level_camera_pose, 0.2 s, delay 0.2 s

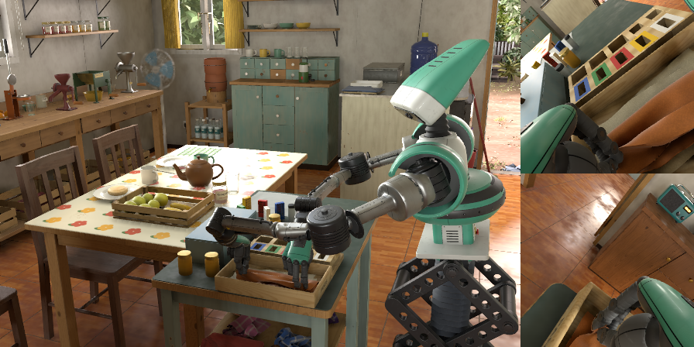R 104 748 1383, -1 100 1, -34 1 -94, 0, tips 14 44 124, 25 52 126, 5 57 124, -10 43 56, -22 42 51. L -71 748 1469, 1 100 1, -36 1 -93, 0, tips 14 -40 122, 24 -44 123, 5 -52 124, -10 -43 56, -22 -42 51. Base. Camera 1594, -1 29 96, 100 2 0
R526687596499600501466501406000t500500500i500500500m500500500r500500500l500500500 L482687617501600501464501407000t500500500i500500500m500500500r500500500l500500500 B500500500

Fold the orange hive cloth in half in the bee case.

R528689601t504523489i495486493m500491496 L483689620t503485494i496506497m500509496
